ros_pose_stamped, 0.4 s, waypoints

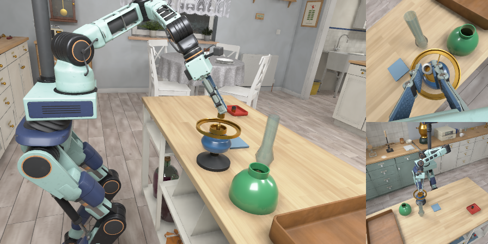R 502 -253 215, 51 -27 -82, -48 -88 -1, 23. Base. Camera 116 -972 475, 31 87 -38, 95 -30 9
pose: {position: {x: 0.5019, y: -0.2533, z: 0.2153}, orientation: {x: 0.923, y: -0.236, z: 0.295, w: 0.071}}
gripper: {position: 0.0229}
base: {forward: 0.0000, left: 0.0000, turn_left: 0.000}

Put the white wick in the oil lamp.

pose: {position: {x: 0.4941, y: -0.2598, z: 0.2010}, orientation: {x: 0.923, y: -0.237, z: 0.293, w: 0.074}}
gripper: {position: 0.0133}
base: {forward: 0.0004, left: 0.0006, turn_left: 0.000}
